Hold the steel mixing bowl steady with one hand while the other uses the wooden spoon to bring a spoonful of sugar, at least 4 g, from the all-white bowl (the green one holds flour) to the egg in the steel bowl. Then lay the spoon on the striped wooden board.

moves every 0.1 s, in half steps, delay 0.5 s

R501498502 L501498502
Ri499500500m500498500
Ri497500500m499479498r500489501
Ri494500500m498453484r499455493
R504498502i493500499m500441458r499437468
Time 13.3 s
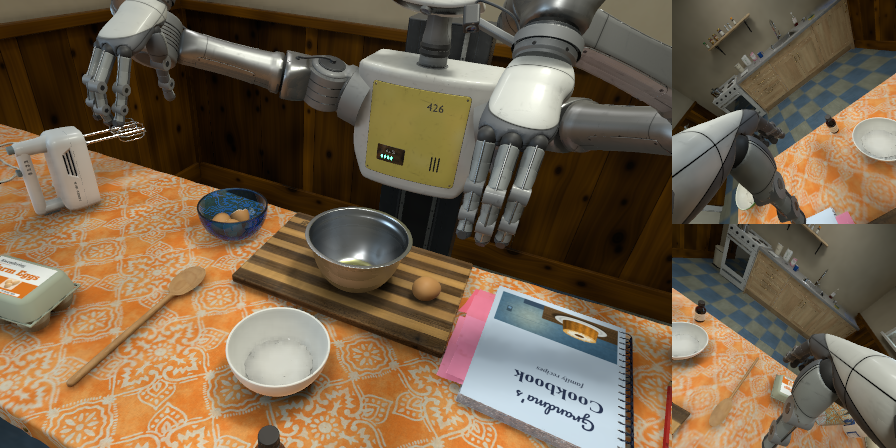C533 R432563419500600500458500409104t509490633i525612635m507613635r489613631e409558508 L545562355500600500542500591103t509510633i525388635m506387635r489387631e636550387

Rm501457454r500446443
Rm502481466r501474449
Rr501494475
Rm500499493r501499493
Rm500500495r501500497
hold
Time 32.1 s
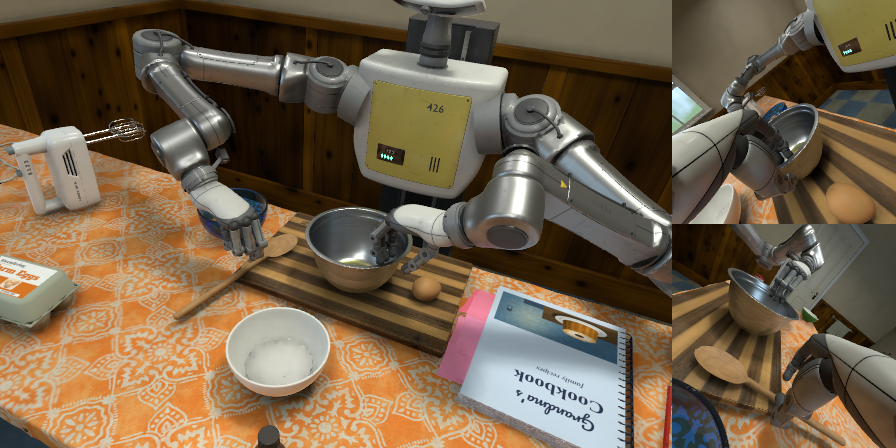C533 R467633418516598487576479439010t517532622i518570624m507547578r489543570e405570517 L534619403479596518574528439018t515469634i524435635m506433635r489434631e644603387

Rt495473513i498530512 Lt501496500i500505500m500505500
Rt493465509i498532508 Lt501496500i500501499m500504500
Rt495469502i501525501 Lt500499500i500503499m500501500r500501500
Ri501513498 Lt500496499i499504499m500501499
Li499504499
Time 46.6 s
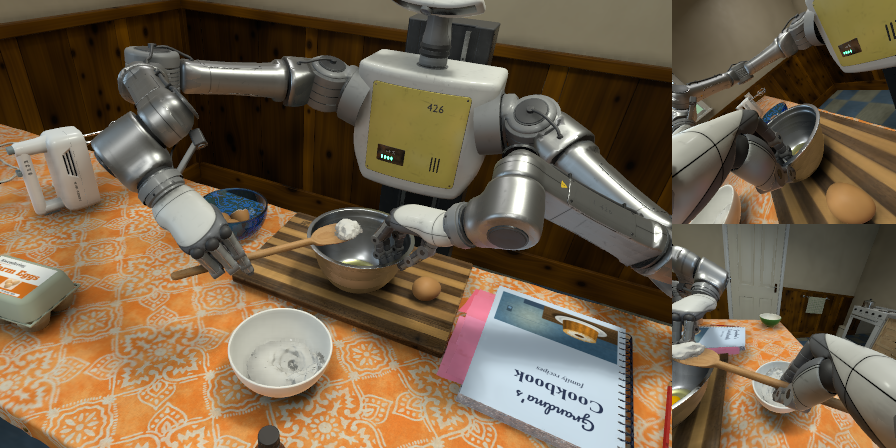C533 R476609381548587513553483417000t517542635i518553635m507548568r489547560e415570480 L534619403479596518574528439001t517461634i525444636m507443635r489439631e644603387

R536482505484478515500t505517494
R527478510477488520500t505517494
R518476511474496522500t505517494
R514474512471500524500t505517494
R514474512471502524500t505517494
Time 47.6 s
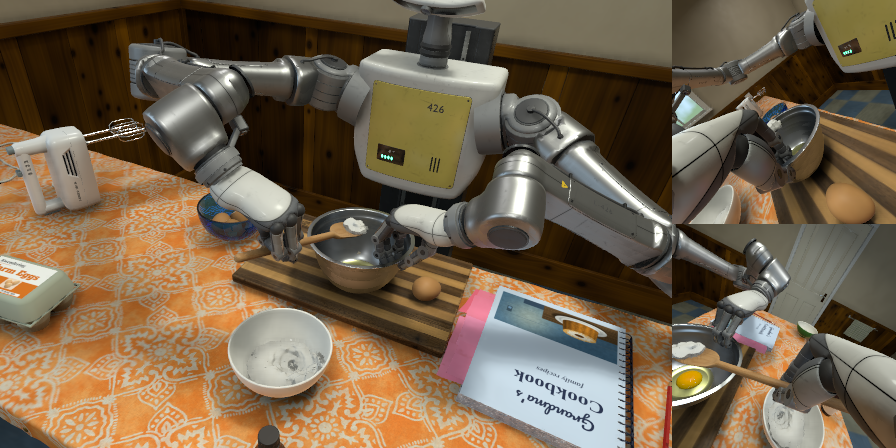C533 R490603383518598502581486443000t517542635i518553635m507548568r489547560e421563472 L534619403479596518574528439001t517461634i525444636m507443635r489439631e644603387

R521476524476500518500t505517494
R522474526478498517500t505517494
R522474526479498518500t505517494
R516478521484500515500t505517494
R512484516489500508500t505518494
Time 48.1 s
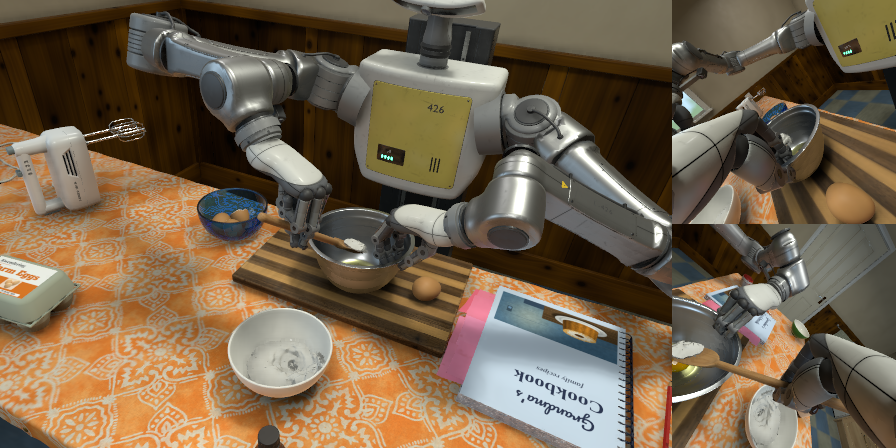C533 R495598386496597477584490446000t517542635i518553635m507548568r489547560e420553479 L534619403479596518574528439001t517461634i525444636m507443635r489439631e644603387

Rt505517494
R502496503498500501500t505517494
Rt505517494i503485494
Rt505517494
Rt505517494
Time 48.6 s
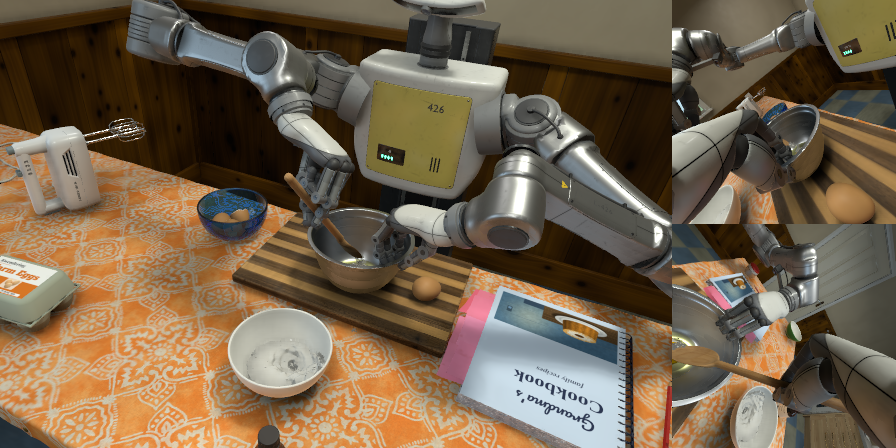C533 R499592391484591461585493448000t517542635i518553635m507548568r489547560e420549481 L534619403479596518574528439001t517461634i525444636m507443635r489439631e644603387

Rt505518494
R500500503t505518494
R498500504t505518494
Rt505518494
R500498503t505518494
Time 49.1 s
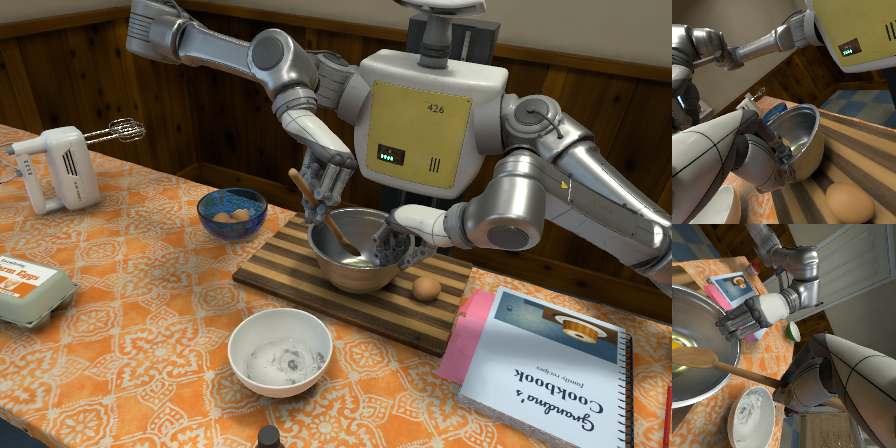C533 R499592391483590460585493448000t517542635i518553635m507548568r489547560e420549481 L534619403479596518574528439001t517461634i525444636m507443635r489439631e644603387

Rt505518494
Rt505518494
Rt505518494
Rt505518494
Rt505518494
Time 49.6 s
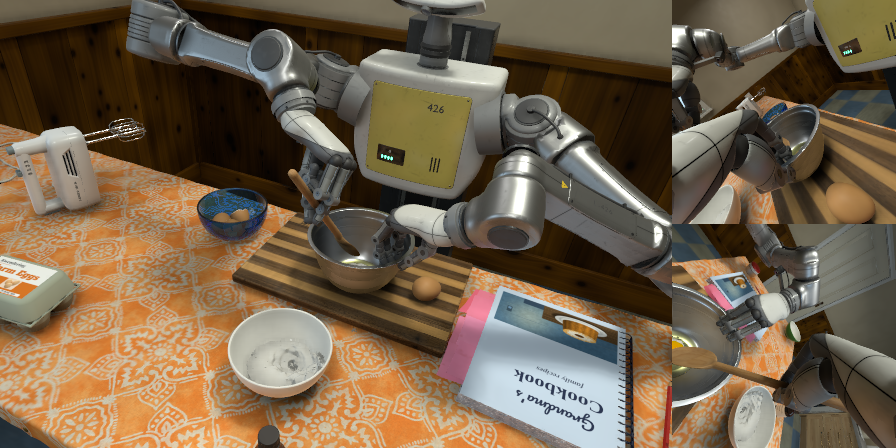C533 R499592391483590460585493448000t517541635i518553635m507548568r489547560e420550481 L534619403479596518574528439001t517461634i525444636m507443635r489439631e644603387

Rt505518494
R498498501t505518494 Lt502495499i499504499
R490494497505504496500t505518494 Lt501498500i499501500m500501500
R480488493513506490500t505518494 Lt500501500i500499500m500499500
R469482488522510486500t505518494 Lr500499500
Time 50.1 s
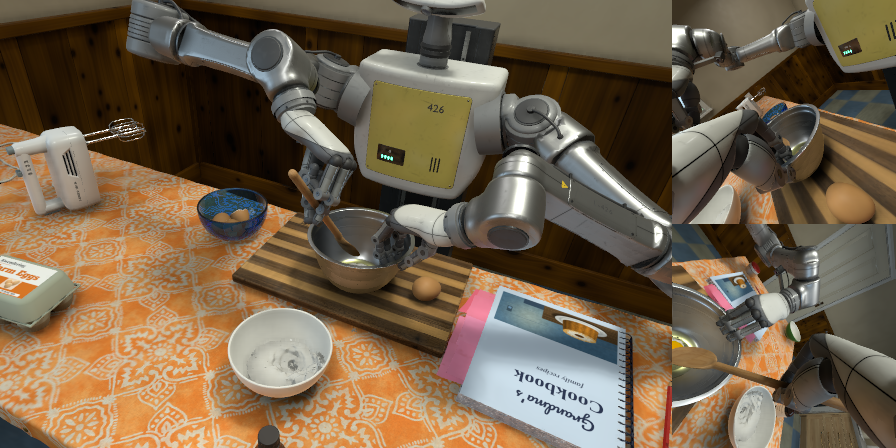C533 R499592391483590460585493448000t517541635i518553635m507548568r489547560e420550481 L534619403479596518574528439001t517461634i525444636m507443635r489439631e644603387

R462480483527512482500t505519493i503484493 Li500499500m500499500r500498500
R460480483530514480500t505519493e507490492 Lt500500499i500499500m500498500
R460482490530516480500t506521492i504482492e505494494 Lt500502500i500497500m500497500r500497500
R463494518528516481500t506523491i504480490e492502513 Lt499507500i500492500m500492500r500494500
R466508548524516482500t506524491i504479490e481508534 Lt498511500i500487500m500488500r500490500
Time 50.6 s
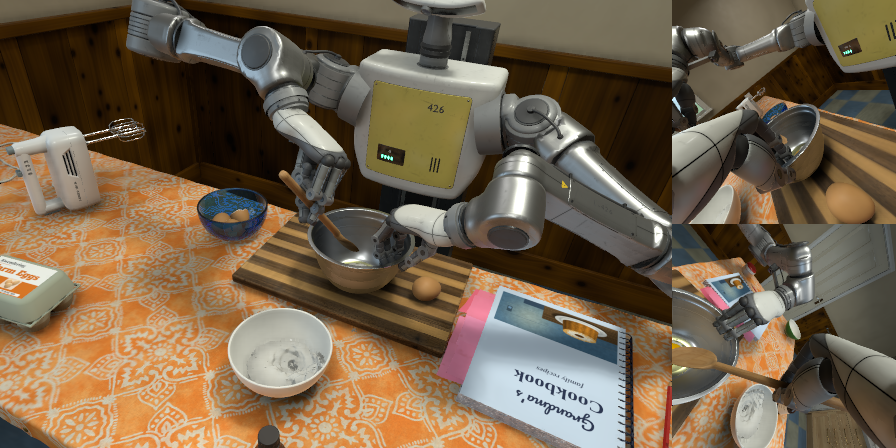C533 R495590389487594469583493444000t517541635i518553635m507548568r489547560e420548482 L534619403479596518574528439003t516463634i525443636m507443635r489439631e644603387

R467522577521518484500t506521492i504481491e471508559 Lt498512500i500486500m500487500r500488500
R473532595519518486500t506523491i504479490e468510574 L500496503t498511500i500487500m500488500r500488500
R477536602519518486500t505523491e469512583 L504484499t498510500i500488500m500489500r500489500
R477538602519518486500t506523491e473512585 L508468494t498510500i500488500m500489500r500489500
R477540602520518487500t506523491e477512590 L513454490t499507500m500492500
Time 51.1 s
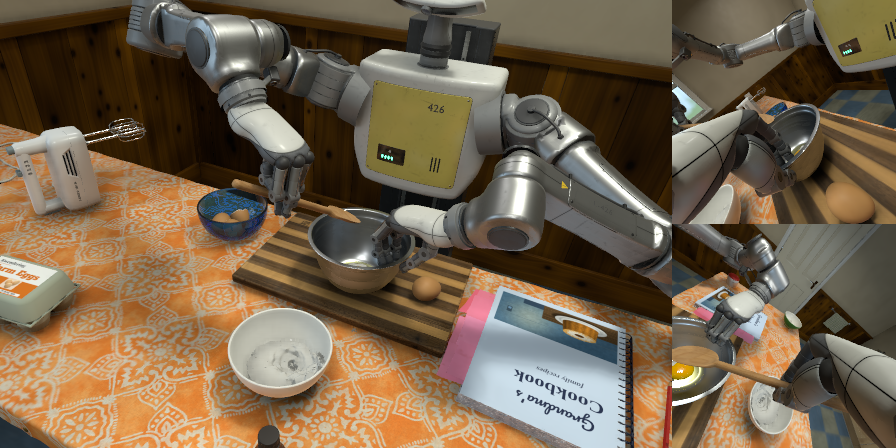C533 R486589392502600494573494432000t517542635i518553635m507548568r489547560e419547485 L534619403479596518574528439017t515469634i525436636m507435635r489432631e644603387

R479540598519516486500t506523491e483510588 L515442486t500503500r500497500
R484556582518514487500t506523491 L514428475t500499500r500501500
R489572558514512489500t506523491 L512422463t500498500
R498586527511506492500t506520492i504481491 L509424458
R505590504506502495500t505518493i503483492 L508432461
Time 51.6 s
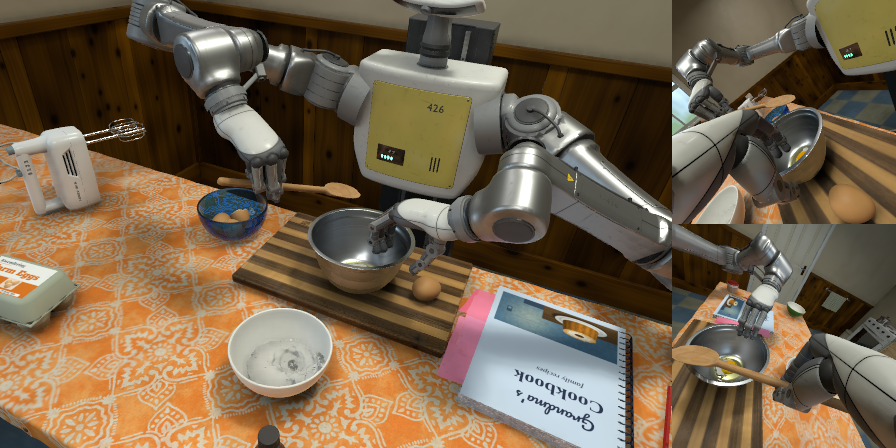C533 R480598418515598509560498420000t517542635i518553635m507548568r489547560e411549508 L536614402479596518574528439051t513485634i525417636m507417635r489414631e645599387

R510590490505500496500t505518494i503483493 L507448472
R509586488502500496500t505520493i503481492e494538465 L505466484
R508572491500500497500t506522492i504479490e496532468 L504482495
R507554492t506524490i503478489e496528475
R506540495t506525490e499520478 L501498502
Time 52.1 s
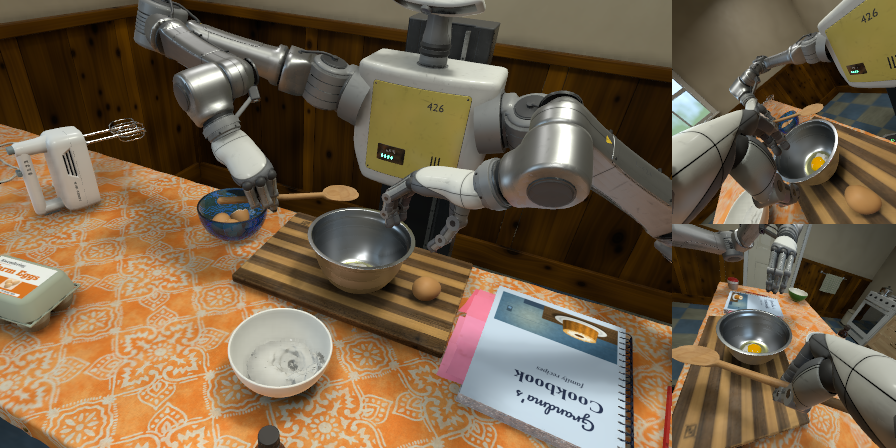C533 R478617430525595518553502415000t517542635i518553635m507548568r489547560e408556518 L538595393479596518574528439052t513484634i525415636m507416635r489415631e642590385

R505528496t506522492i503481492e500518483
R503514498t505517494i502484493e498512491
Rt505517494e499504496
Rt506518494
Rt506518494
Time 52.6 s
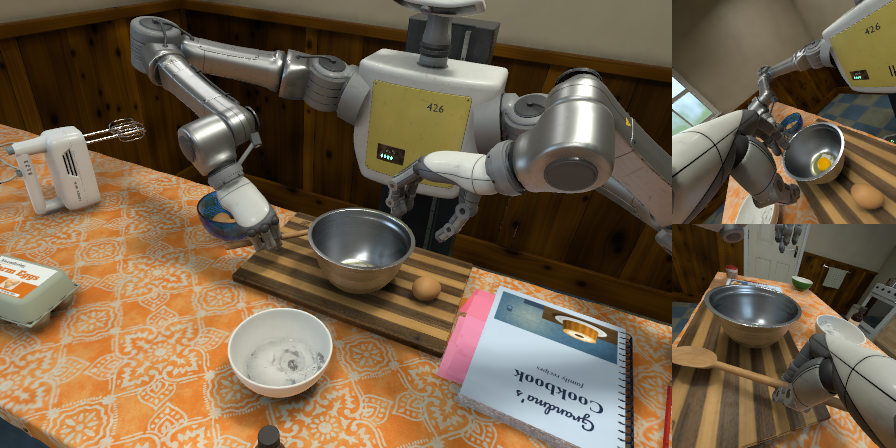C533 R480635428527594520553503415000t517542635i519553635m507548568r489547560e407564511 L539590391479596518574528439052t513483634i525415636m507416635r489415631e641588384

Rt506518494i500483492
Rt506518494
Rt507518494
Rt507518494i502484493
Rt507518494i502484493
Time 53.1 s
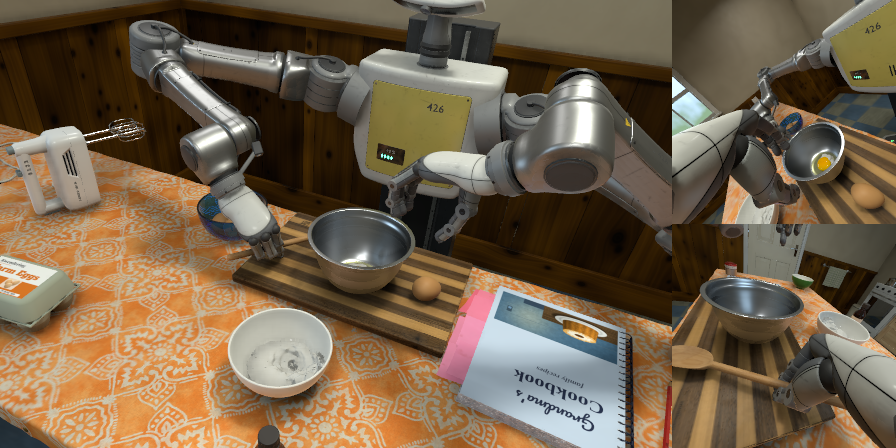C533 R480637427527594520553502415000t517542635i521553635m507548568r489547560e407565510 L539590391479596518574528439052t513483634i525415636m507416635r489415631e641588384

Rt507518494i503485494
Rt507518494
Rt507517494i503483493
Rt504510497i502491497
R503498500t500501500i500499500
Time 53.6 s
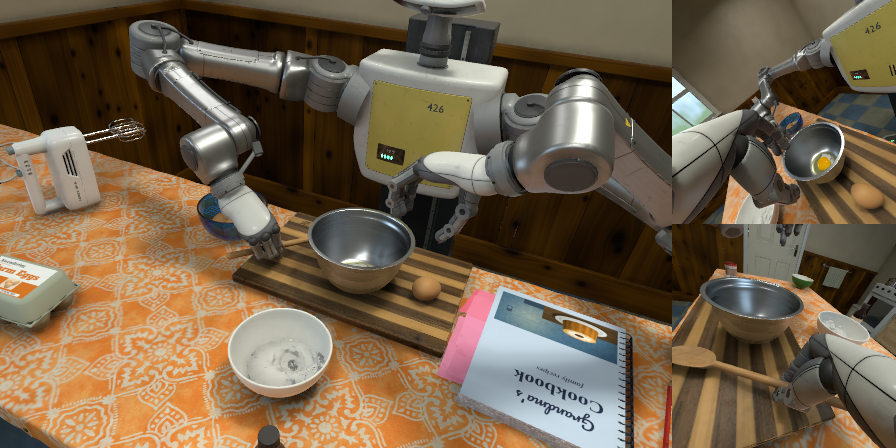C533 R480637427527594520553502415000t517542635i518553635m507548568r489547560e407565510 L539590390479596518574528439052t513483634i525415636m507416635r489415631e641588384

Rt500500499i499501500
Rt500500499
Rt500501499i499501500
Rt500501500i499502501
Rt500498500i499507500
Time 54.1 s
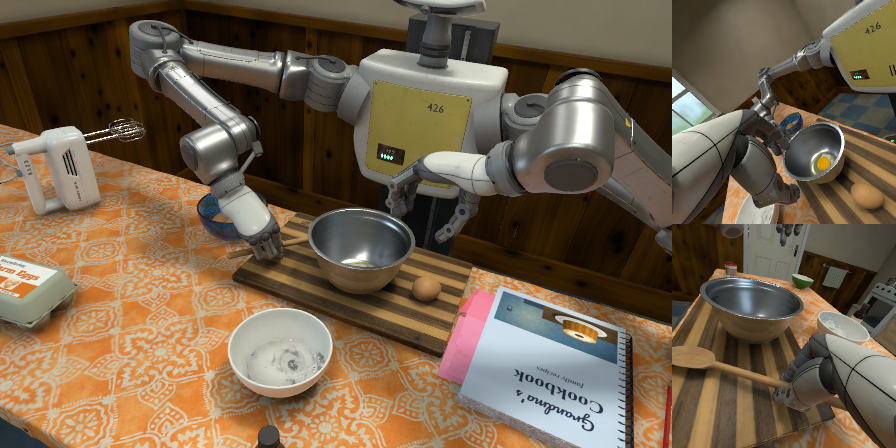C533 R480637427527594520553502415000t517541635i519554635m507548568r489547560e407565510 L539590390479596518574528439052t513483634i525415636m507416635r489415631e641588384

Rt499494499i498517500m500499505r500498505
Rt498491499i498514499m500497506r500497507
Rt499490499i499512500m500499508r500497507
Rt499492500i500507500r500499506
Rt500496500m500501505r500499504
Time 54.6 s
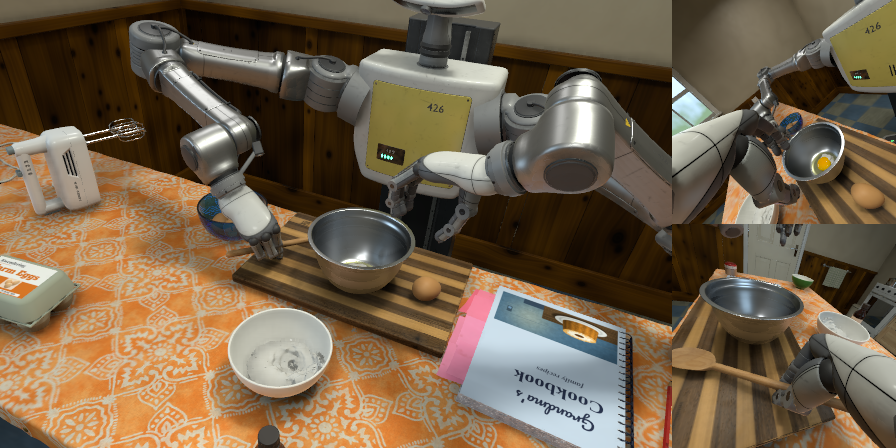C533 R480637427527594520553502415000t517539635i518556636m507548568r489547560e407565510 L539590391479596518574528439052t513483634i525415636m507416635r489415631e641588384

Rt500499500m500500502r500500503
Rm500500502
Rm500500502
hold
hold
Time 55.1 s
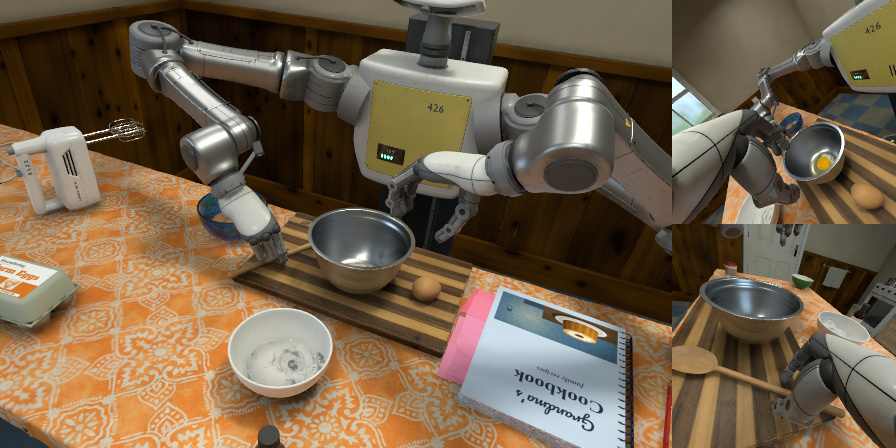C533 R480637427527594520553502415017t515527634i517573635m507547577r489544570e407565510 L539590391479596518574528439052t513483634i525415636m507416635r489415631e641588384

hold
hold
hold
R501496502
hold
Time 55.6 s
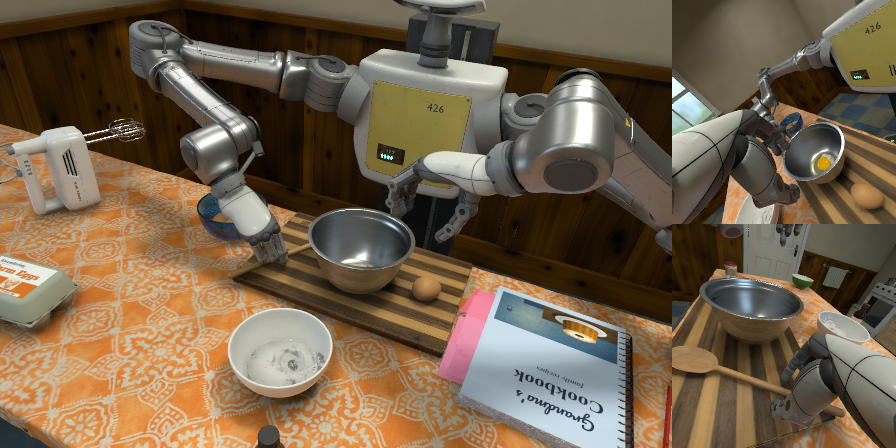C533 R480637427527594520553502415017t515527634i517574635m507547580r489544571e407565510 L539590391479596518574528439052t513483634i525415636m507416635r489415631e641588384

R500490503
R497478502
R492460503
R486442505
R478428507
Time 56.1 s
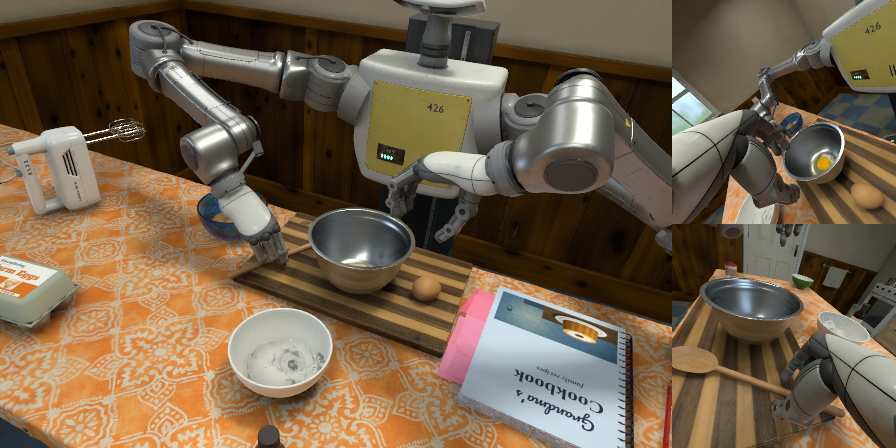C533 R480637427527594520553502415017t515527634i517574635m507547580r489544571e407565510 L539590390479596518574528439052t513483634i525415636m507416635r489415631e641588384

R469418508
R467418510
R469424508
R475440506
R484458505e505484506
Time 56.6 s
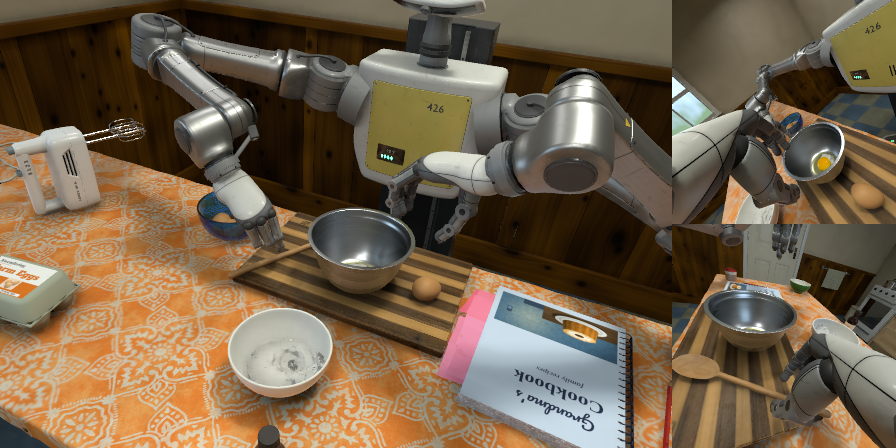C533 R477625428527594519553502415017t515527634i517574635m507547580r489544571e407560515 L539590390479596518574528439052t513483634i525415636m507416635r489415631e641588384

R491476504 Le503494500
hold
hold
R501500502
R500498500
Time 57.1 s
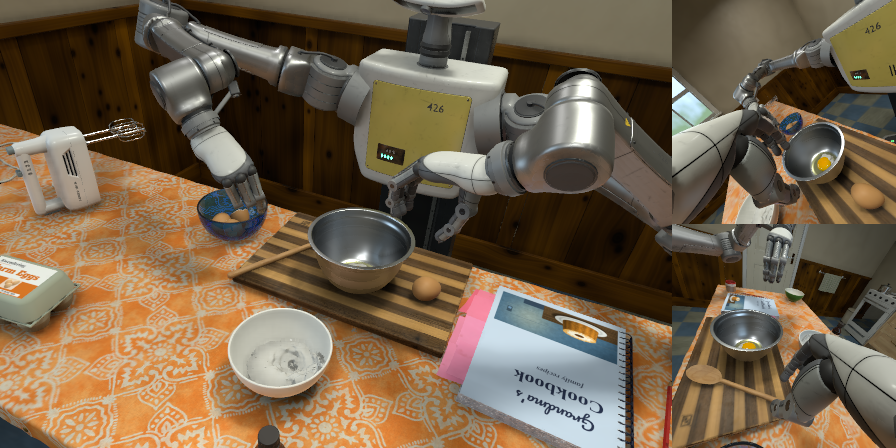C533 R469608429527594519553502415017t515527634i517574635m507547580r489544571e409554522 L539590391479596518574528439052t513483634i525415636m507416635r489415631e641588384

hold
hold
hold
hold
hold
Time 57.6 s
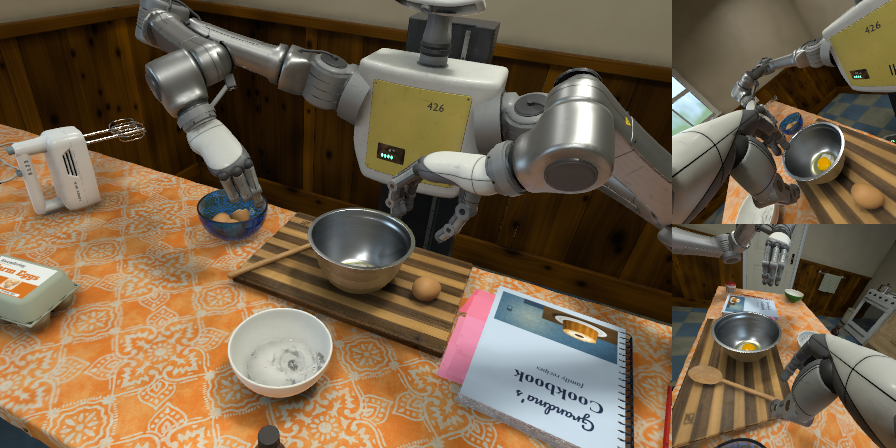C533 R469607430527594520553502415017t515527634i517574635m507547580r489544571e409553522 L539590390479596518574528439052t513483634i525415636m507416635r489415631e641586384

hold
hold
hold
hold
hold
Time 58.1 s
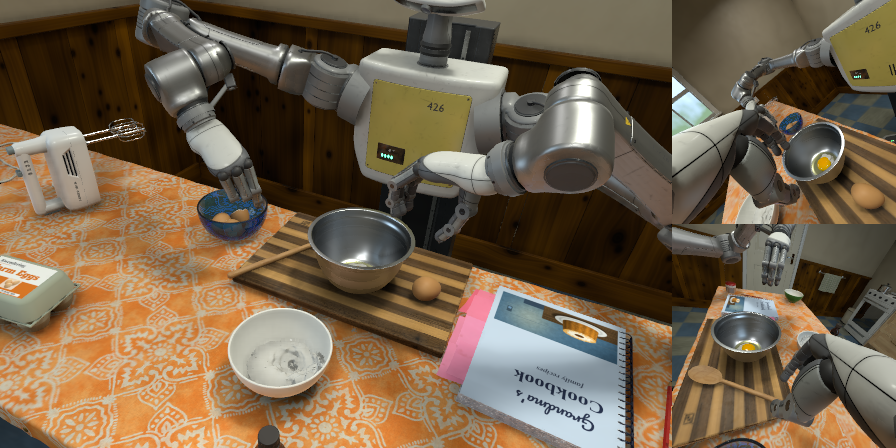C533 R469607430527594520553502415017t515527634i517574635m507547580r489544571e409553522 L539590391479596518574528439052t513483634i525415636m507416635r489415631e641586384

hold
hold
hold
hold
hold
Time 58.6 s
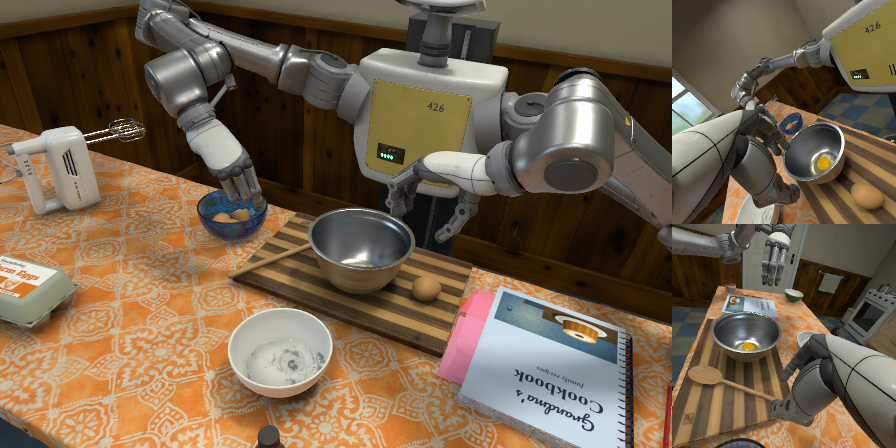C533 R469607430527594520553502415017t515527634i517574635m507547580r489544571e409553522 L539590391479596518574528439052t513483634i525415636m507416635r489415631e641586384

hold
hold
hold
hold
hold
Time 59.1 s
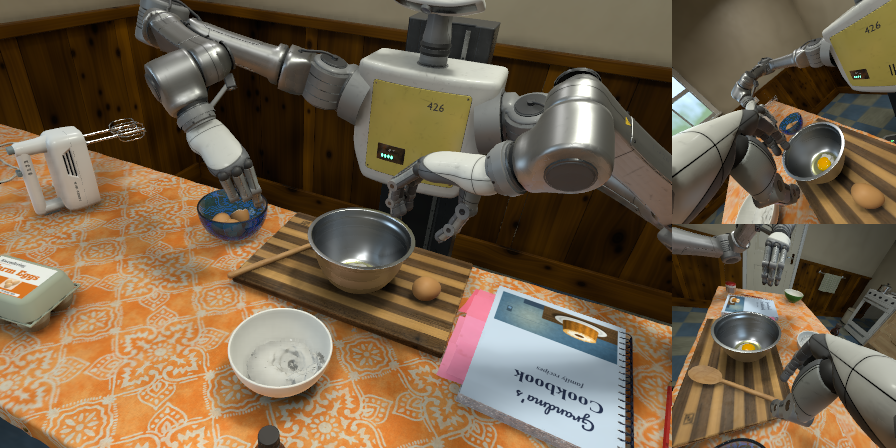C533 R469607430527594520553502415017t515527634i517574635m507547580r489544571e409553522 L539590391479596518574528439052t513483634i525415636m507416635r489415631e641586384

done
